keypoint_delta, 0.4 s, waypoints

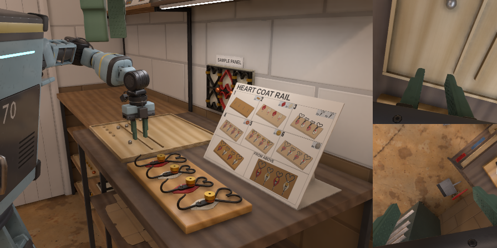R -87 -1 376, 0 100 0, -4 0 100, 110. L -180 382 1141, 0 100 0, 84 0 55, 31. Base. Camera 457, 0 29 96, 100 2 0

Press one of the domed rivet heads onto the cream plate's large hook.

R500500500 L476506538473499520528499479 B500500500
